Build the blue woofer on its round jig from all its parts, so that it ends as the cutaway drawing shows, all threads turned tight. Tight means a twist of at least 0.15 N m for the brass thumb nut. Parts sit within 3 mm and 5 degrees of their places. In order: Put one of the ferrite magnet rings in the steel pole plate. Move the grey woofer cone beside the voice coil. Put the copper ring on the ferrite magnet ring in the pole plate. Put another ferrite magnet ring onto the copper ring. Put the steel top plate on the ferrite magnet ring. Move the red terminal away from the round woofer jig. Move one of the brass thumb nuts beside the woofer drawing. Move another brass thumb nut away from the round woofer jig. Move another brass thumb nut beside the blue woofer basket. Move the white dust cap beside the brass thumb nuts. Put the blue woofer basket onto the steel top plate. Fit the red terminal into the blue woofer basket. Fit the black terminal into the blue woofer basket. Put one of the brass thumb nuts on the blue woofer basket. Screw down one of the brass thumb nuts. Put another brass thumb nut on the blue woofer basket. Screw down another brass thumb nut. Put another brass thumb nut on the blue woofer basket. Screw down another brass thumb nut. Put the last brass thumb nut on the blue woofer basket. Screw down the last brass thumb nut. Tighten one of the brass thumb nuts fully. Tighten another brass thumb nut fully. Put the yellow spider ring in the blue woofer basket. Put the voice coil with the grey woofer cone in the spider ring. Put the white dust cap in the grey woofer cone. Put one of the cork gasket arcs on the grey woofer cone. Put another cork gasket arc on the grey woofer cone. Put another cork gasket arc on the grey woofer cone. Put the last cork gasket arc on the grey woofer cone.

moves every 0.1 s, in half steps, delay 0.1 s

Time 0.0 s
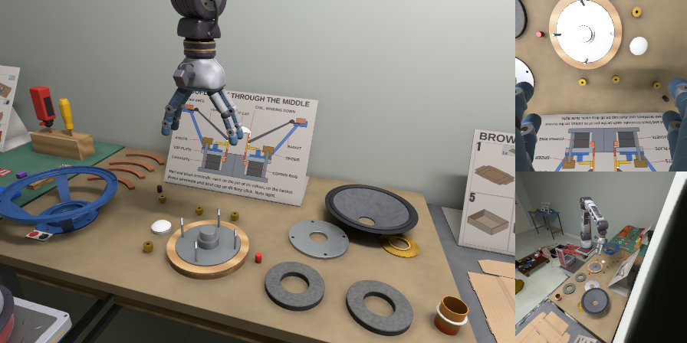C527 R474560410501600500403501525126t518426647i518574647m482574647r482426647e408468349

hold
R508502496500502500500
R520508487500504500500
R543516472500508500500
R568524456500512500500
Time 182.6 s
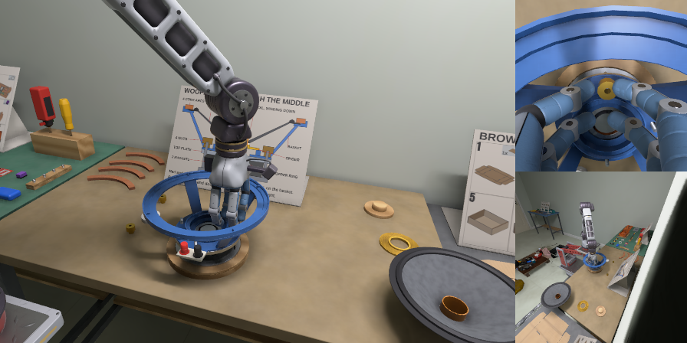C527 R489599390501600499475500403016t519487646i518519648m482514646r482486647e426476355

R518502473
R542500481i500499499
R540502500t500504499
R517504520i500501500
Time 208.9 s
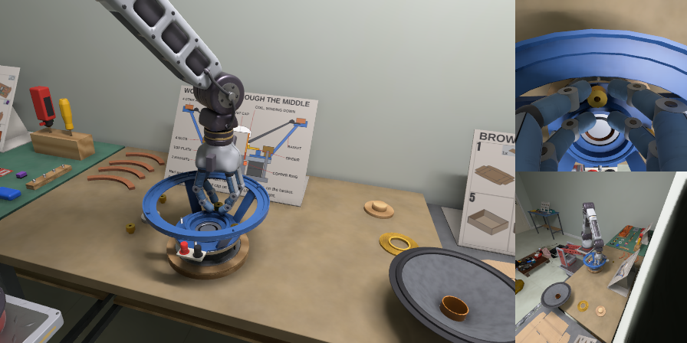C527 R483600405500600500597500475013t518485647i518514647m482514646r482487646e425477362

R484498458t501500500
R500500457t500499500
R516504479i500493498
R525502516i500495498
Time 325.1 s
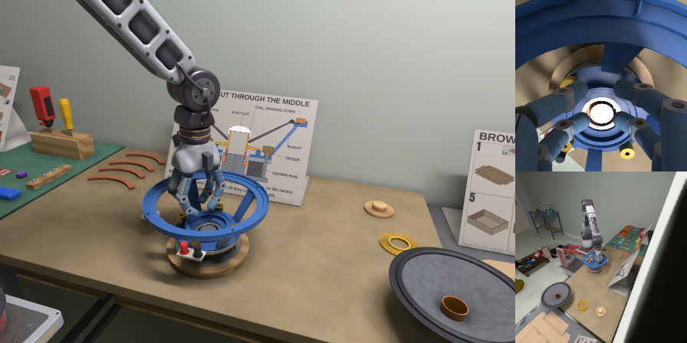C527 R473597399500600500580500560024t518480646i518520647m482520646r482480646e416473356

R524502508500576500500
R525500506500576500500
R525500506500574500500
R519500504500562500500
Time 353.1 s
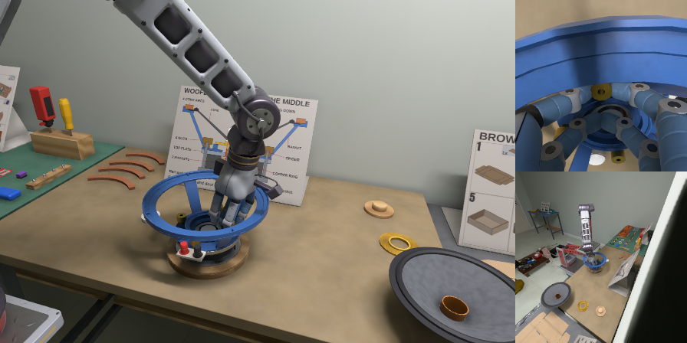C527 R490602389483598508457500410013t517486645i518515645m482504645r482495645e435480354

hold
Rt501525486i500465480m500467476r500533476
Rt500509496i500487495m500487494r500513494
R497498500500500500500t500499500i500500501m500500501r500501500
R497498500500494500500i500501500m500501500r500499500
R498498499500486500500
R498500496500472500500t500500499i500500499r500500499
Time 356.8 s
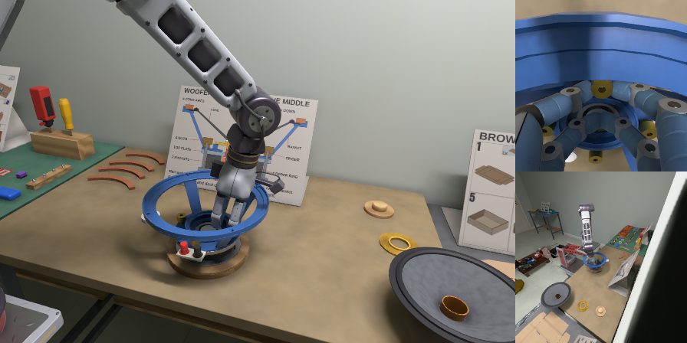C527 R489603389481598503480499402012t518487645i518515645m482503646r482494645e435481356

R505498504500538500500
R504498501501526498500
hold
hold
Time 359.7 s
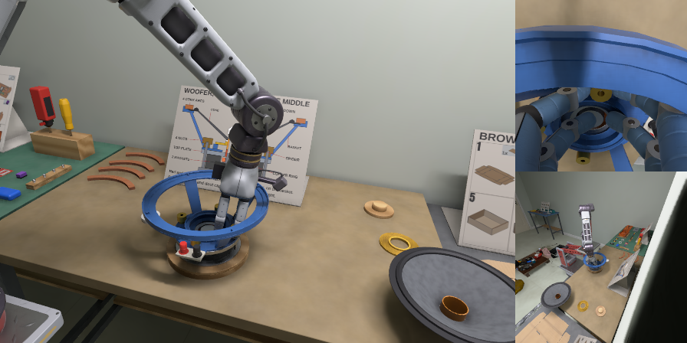C527 R490602387481598500497499400019t518483647i518518647m482511647r482487646e436481356

Rm500495500r500504500
Rm500496500r500505500
Rm500497500r500505500
Rt500502499i500499499r500501499
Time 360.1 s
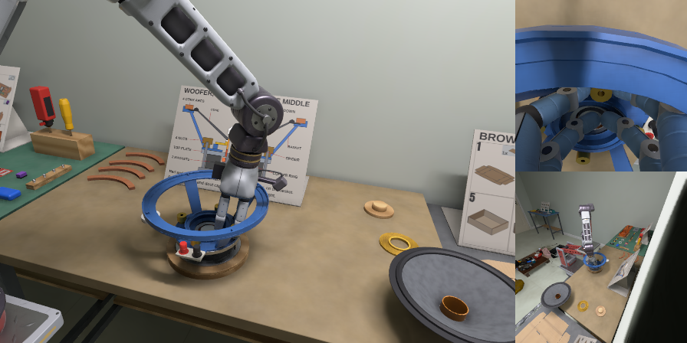C527 R490602387481598500497499400019t518483647i518518647m482506647r482491647e436481356

Rt500516493i500479491m500479488r500519489
Rt500528486i500463479m500464474r500535476
Rt500533480i500455469m500457463r500542466
R500500500500510500500t500527485i500463478m500465473r500535475
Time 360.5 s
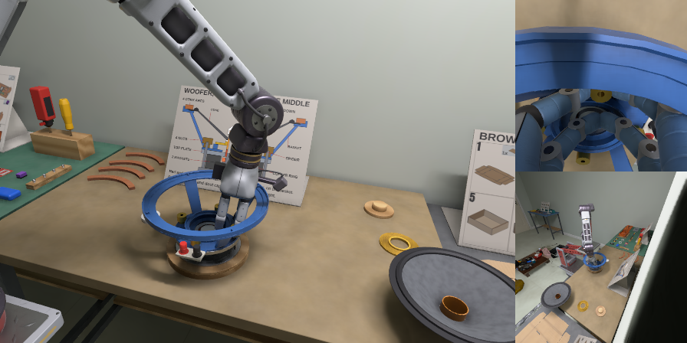C527 R490602387481598500497500400014t519486646i518515646m482504646r482494645e436481356

R500500503500526500500t500521490i500471486m500472482r500527484
R499498504502536501500t500519491i500474487m500474484r500525485
R499498504502538501500t500522489i500469484m500470480r500529482
R499500504500540500500t500525486i500464479m500466475r500533477
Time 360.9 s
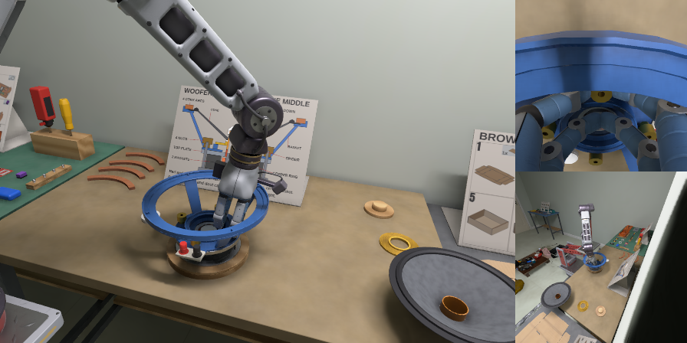C527 R490602388482598504479500402014t518486646i518516646m482504646r482494645e436481355

R501500506500540500500t501522489i500469484m500470480r500529482
R500498503500530500500t501525486i500465479m500466475r500533477
Rt501528484i500461475m500463471r500536473
Rt501531481i500458471m500459466r500540468
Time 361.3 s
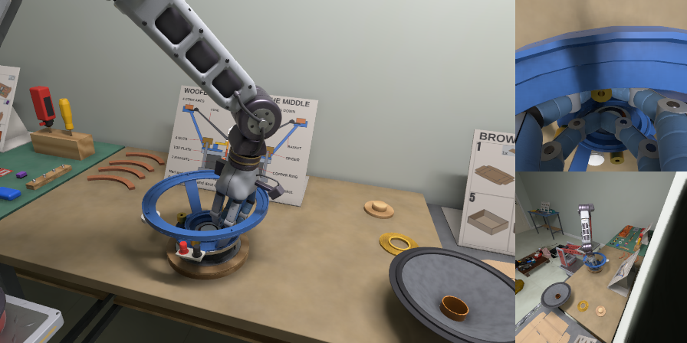C527 R490602389483598508457500410014t518486646i518515646m482504646r482494645e435480354

Rt501533480i500456470m500458464r500541467
Rt501531481i500458472m500460466r500539469
Rt501516493i500477490m500478487r500522488
Rt500499500i500499500m500500501r500501500
R500498500500498500500i500501500m500501500r500499500
R498500499500492500500
R498500499500478500500t500500499i500500499m500500499r500500499
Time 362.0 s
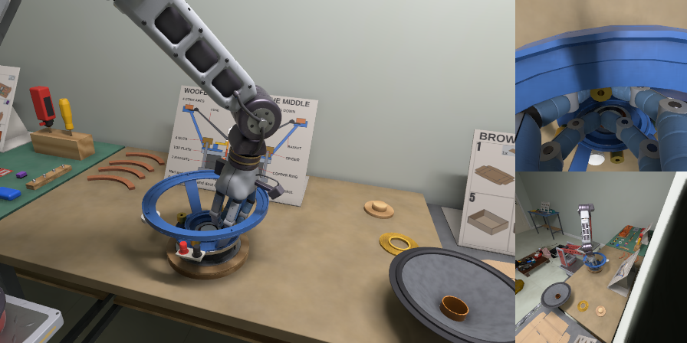C527 R490602389483598508458500409018t518483646i518517646m482506647r482492646e435480354

R498500496500462500500t500499499i500500499m500500499r500500499
R499500494500452500500t500495500i500504500m500505500r500495500
R500500493500450500500t501494500i500506500m500509500r500490500
R501500496500464500500m500512500r500490501
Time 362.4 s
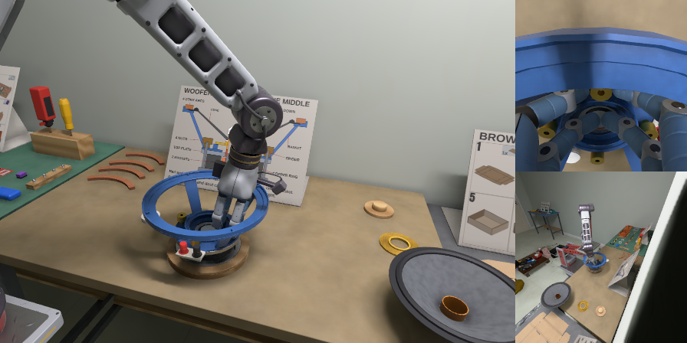C527 R490602388481598503485500401023t518480646i518520646m482509646r482490645e435481355

R500500497500484500500t501499500i500502500r500493501
Rt500502501i500501501r500496501
R503500500500498500500i500501501m500503501
Rt500499500i500502501
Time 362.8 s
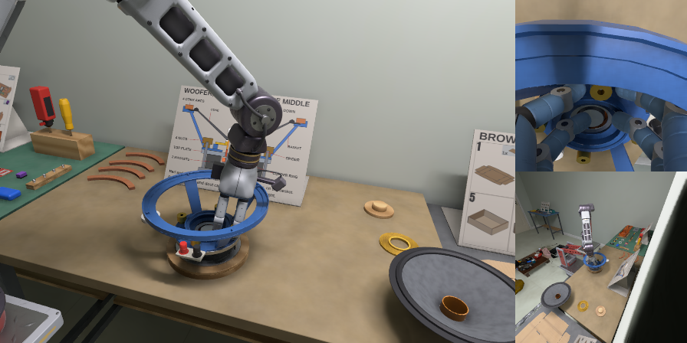C527 R489602387481598500496500400027t518479647i518522646m482519646r482481646e435481356

Rt500502500i500498500m500497500r500503500
Rt500505500i500495500m500495500r500504500
Rt500505500i500495500m500495500r500505500
Rt500505500i500495500m500495500r500505500
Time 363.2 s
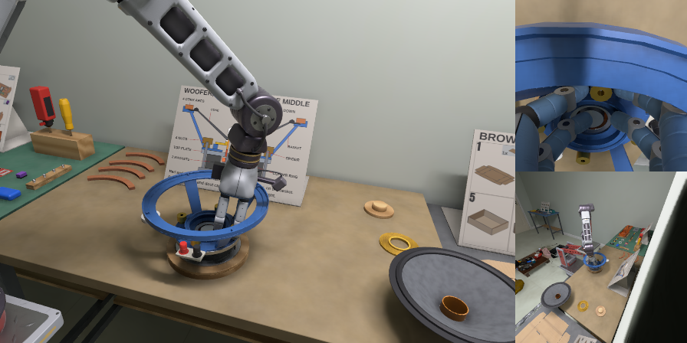C527 R490602387482598500497500400021t518482647i518519647m482516647r482483646e435481356

Rt500501500i500495500m500495500r500505500
Ri500499500m500495500r500505500
Rm500495500r500505500
Ri500500499m500495500r500505500
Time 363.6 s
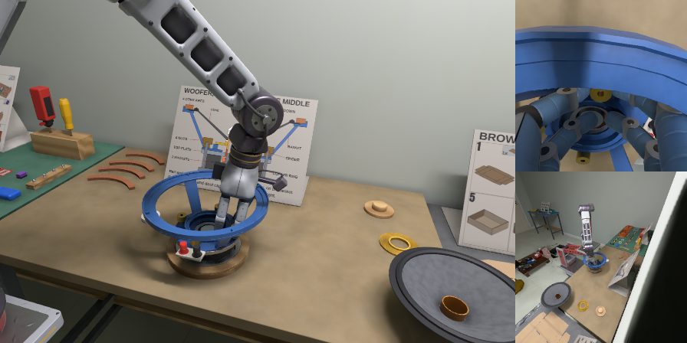C527 R490602387481598500497500400018t518483647i518517647m482511647r482489647e436481356

Rm500495500r500505500
Rt500501500i500499500m500498500r500503500
Rt500515494i500479492m500481490r500519490
Rt500528485i500462478m500465475r500534475
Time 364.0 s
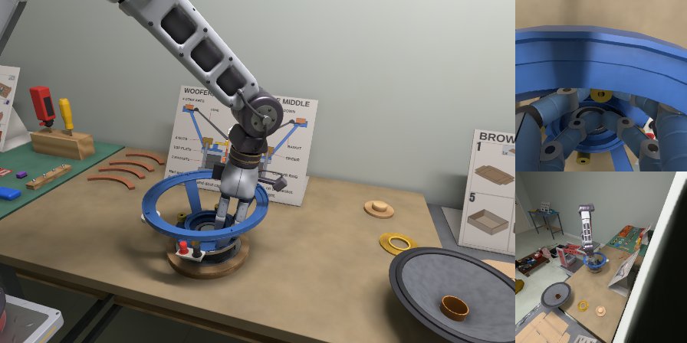C527 R490602387481598500497500400017t518484647i518516647m482506647r482494647e436481356

Rt500535478i500454467m500458464r500542464
Rt500534479r500541466
Rt499530481i500457469m500459466
Rm500459466r500537470
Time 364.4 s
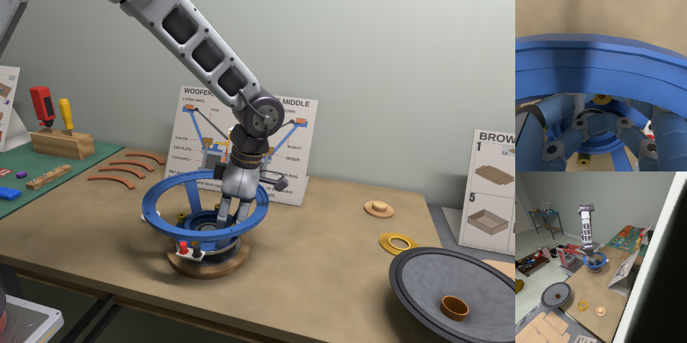C527 R491603388482598501496500400002t520492643i518510644m482505645r482500641e436481356

Rt499525484i500461471r500534473
R490498500499508504500
R489498502499524504500
R488498503499534504500
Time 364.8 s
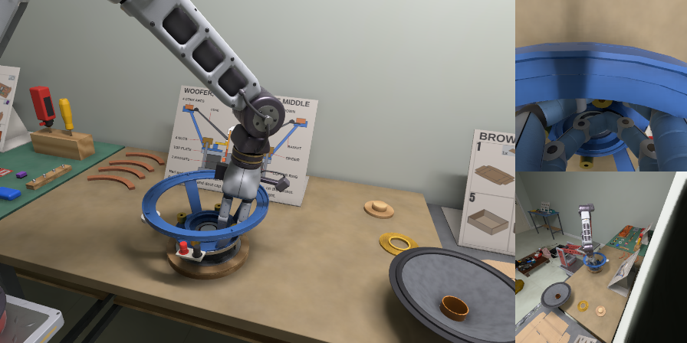C527 R491603388483598501492500400000t519493643i518509644m482506646r482500642e436481356

R488498503500538503500
R488498506500540503500m500456463
R488498509500540503500
R488498509500530503500
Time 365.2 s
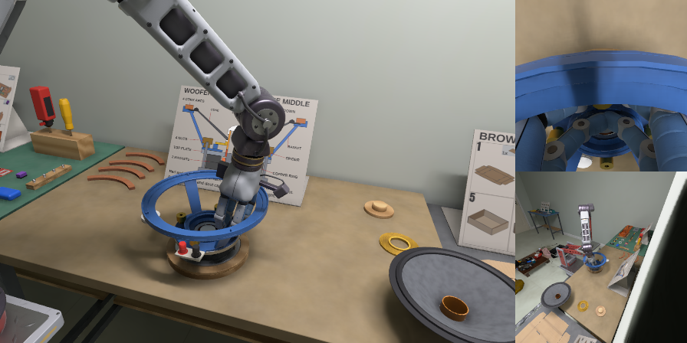C527 R492603388484599506467501406000t520494642i518508644m482507647r482500642e436481355

R488496509500520507500
hold
hold
R488496509503510512500
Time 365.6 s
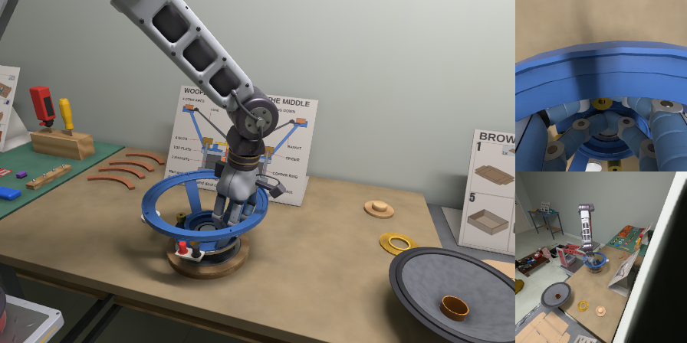C527 R492603388488599506460501408000t522496642i518508644m482507647r482500642e434480354

Rt497521486m500456463
R486496509t497513491i500471481m500466475r500524483
R482496511t498498500i500492496m500491492r500501498
R480496510503504512500t498485504i500509502m500510499r500482504
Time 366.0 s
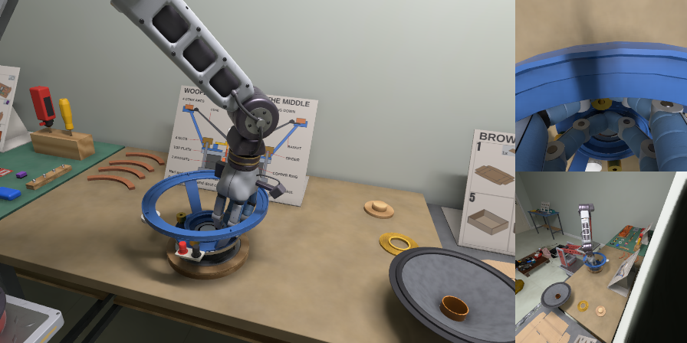C527 R492603388488599506460501408000t522496642i518509644m482508647r482500642e434480354

R483496510502494511500t498484504i500512502m500512499r500480505
R485498506501476508500t497485504i500511502
R494500498501460506500t497493502m500506501
R498500493500454503500t498499500i500501500r500497501
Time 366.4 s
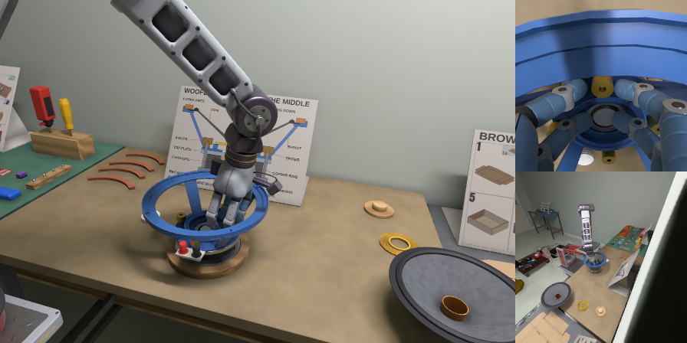C527 R489602389483598505472500404027t519478647i518521647m482519646r482482646e434480355

R499502494500456503500t499503500i500498500
R501502496502470501500t500503499
hold
hold
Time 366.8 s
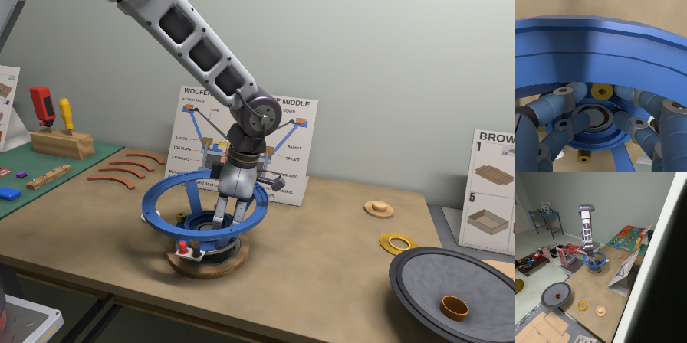C527 R489602388481598501497500400025t518480647i518521647m482520646r482480647e435481356

hold
Rt500503500i500496500m500497500r500504500
Rt500505500i500494500m500495500r500505500
Rr500505500
Rt500505500i500499500m500495500r500505500
